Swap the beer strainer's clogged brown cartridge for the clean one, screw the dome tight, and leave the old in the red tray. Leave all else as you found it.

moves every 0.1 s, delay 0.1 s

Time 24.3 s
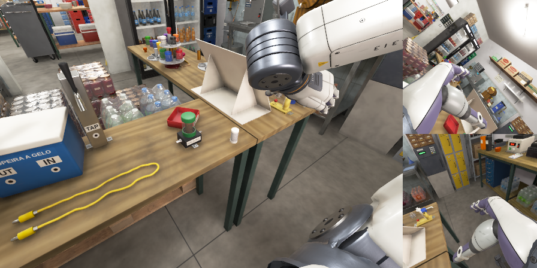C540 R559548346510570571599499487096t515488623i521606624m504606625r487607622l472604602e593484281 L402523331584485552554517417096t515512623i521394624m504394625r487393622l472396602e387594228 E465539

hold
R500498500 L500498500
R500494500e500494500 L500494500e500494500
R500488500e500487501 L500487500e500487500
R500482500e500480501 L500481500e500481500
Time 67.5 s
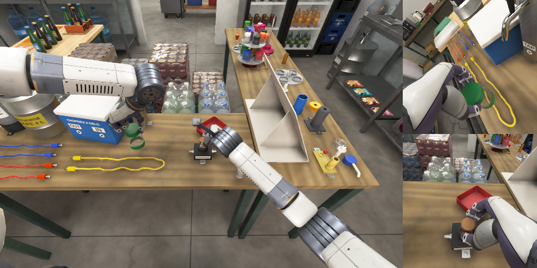C548 R506639367454587518537501593022t515529624i525565625m505565625r490540560l479540555e575613275 L445609355500600500599500486046t515485624i524424625m506424625r490457556l478458551e405533312 E510548

R502478505r500501497l500501498e503491509
R506478514501502501500e501488513
R510486524500504500500e498487515
R514496535500505500500i496483494r500501498l500501498e492486517
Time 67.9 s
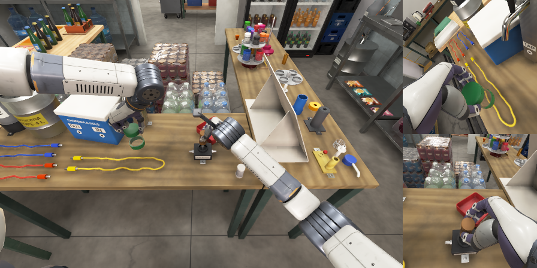C548 R507631370454587519538500592022t515528624i525565625m505565625r490541558l478541552e575610279 L445609355500600500599500486046t515485624i524424625m506424625r490457556l478458551e405533312 E510548

R516501542500506500500e489483519 L500500501
R517504543500506500500
R516505540500505500500
R514511535500504500500
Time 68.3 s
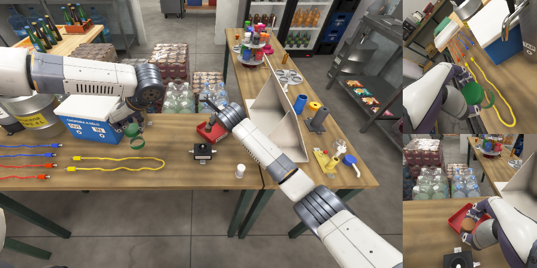C548 R514631388455587522546501589022t515528624i523565625m505565625r490542556l478542551e570602287 L445609355499600500599501486046t515485624i524424625m506424625r490457556l478458551e405533312 E510548

R512516529
R508516521
R505512514e495490508
R503506507e500493505
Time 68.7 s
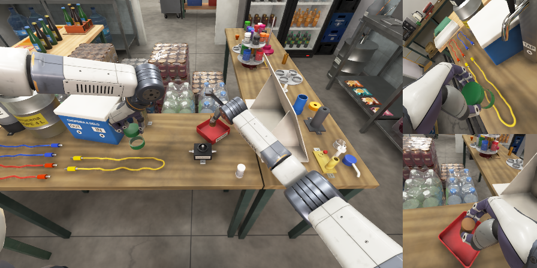C548 R518636399456586523548501588022t516528624i523565625m505565625r490542556l478542551e565597292 L445609355499600500599501486046t515485624i524424625m506424625r490457556l478458551e405533312 E510548

hold
hold
hold
R500505500t503531487m500486494r500501500
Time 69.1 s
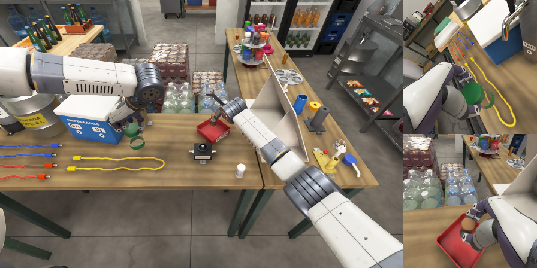C548 R518637400456587524548500588022t516528624i523565625m505565625r490542556l478542551e566596292 L445609355500600500599501486046t515485624i524424625m506424625r490457556l478458551e405533312 E510548

R500511500t502530488i498484495
R500518499t502529489m501487495e498501500
R500522499t502528489i498485495e499499501
R500522500t502527490e499496503
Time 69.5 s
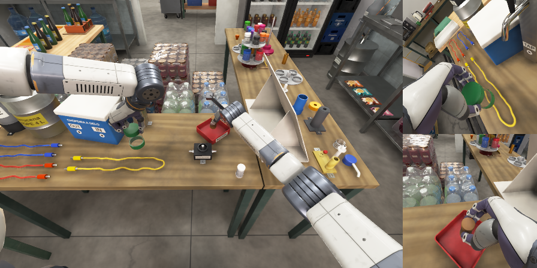C548 R519644400456587524548500588022t515528624i524565625m506565625r490543556l478542551e565596292 L445609355500600500599500486046t515485624i524424625m506424625r490457556l478458551e405533312 E510548

R500518500m500487495e499495504
R500512500e500495503
R500506500t501520493i498489497m499491496e500497502
R500502500500501500500t500507498i499496499m500497499e500498502
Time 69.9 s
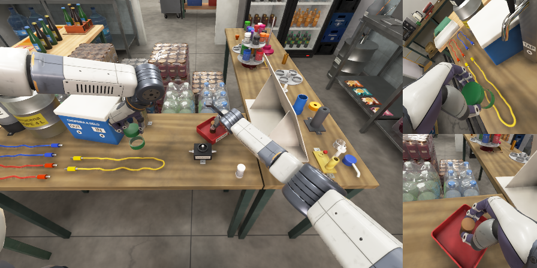C548 R518649400456586524548500588022t515528624i524565625m506565625r490543556l478542551e565594293 L445609355500600500599501486046t515485624i524424625m506424625r490457556l478458551e405533312 E510548

Rt500499500i500501500m500501500
R501502500t500497500i500503500m501503500
Rt500496500i500505500m500505500
Rt500488500i500513500m500513500r500498504l500499504
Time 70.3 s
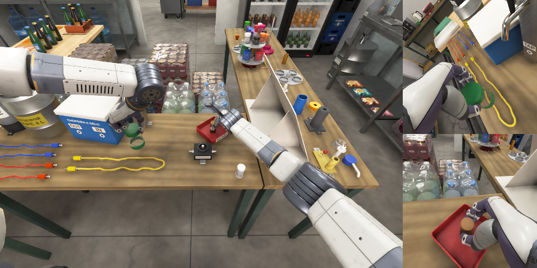C548 R519650400456587524549500587029t515525624i524569625m507568625r490543556l478542551e565594293 L445609355500600500599500486046t515485624i524424625m506424625r490457556l478458551e405533312 E510548

Ri500510500m500510500r500499504l500499503
Rt500493500i500506500r500498507l501498506
Rm500501500l500500503
R500499500r500500504l500500503
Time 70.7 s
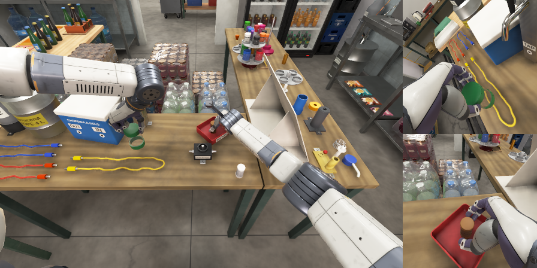C548 R519650400456587524549500587048t515515624i524578625m506578625r490541562l478540556e565594294 L445609355500600500599500486046t515485624i524424625m506424625r490457556l478458551e405533312 E510548

R502495499r500500502l500500502
R505490497r500500502
R509483495
R513478491r500500502l501500501
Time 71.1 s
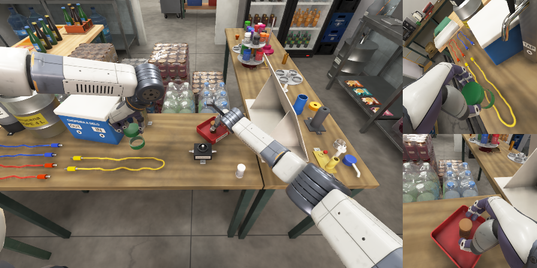C548 R520646399456587524549500587048t515515624i524578625m506578625r490541565l478540558e569595293 L445609355500600500599500486046t515485624i524424625m506424625r490457556l478458551e405533312 E510548

R516479483500499500500
R518484474
R520490464499498500500l500499501
R520495456499497500500e546511473
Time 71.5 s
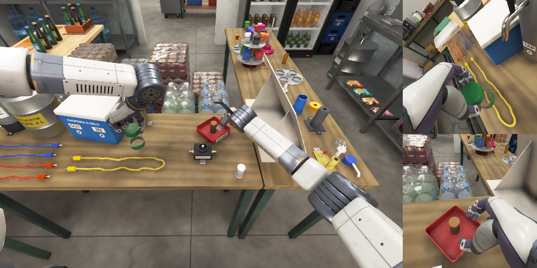C548 R527639389456587524548500588048t515515624i524578625m506578625r490541566l479540559e584598286 L445609355500600500599500486046t515485624i524424625m506424625r490457556l478458551e405533312 E510548

R521498452500496500500
R521499451500496500500
R521500451500496501500
R520500451500496501500
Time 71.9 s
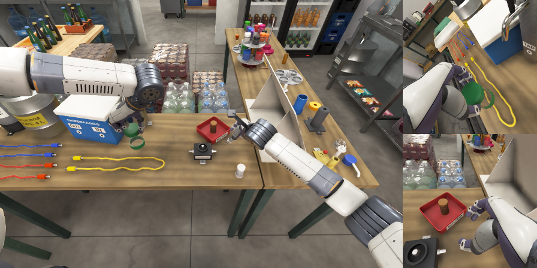C548 R535638372455587522544500590048t515515624i524578625m506578625r490541566l479539560e597601277 L445609355500600500599500486046t515485624i524424625m506424625r490457556l478458551e404533312 E510548

R521500451499496500500e537498465
R521499451499496500500e536494465
R520500454e533493464
R518500457500497500500e529492466
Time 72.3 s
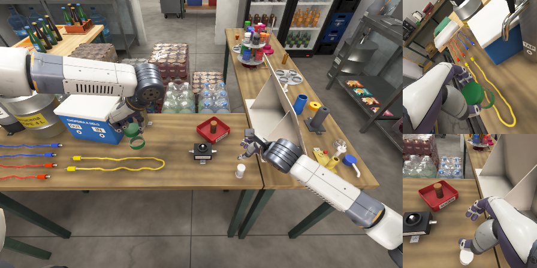C548 R544638349454587520540500592048t515515624i524578625m506578625r490541566l479539560e616601258 L445609355500600500599500486046t515485624i524424625m506424625r490457556l478458551e405533312 E510548

R513500467500497500500
R509500478
R504500490
R502500497
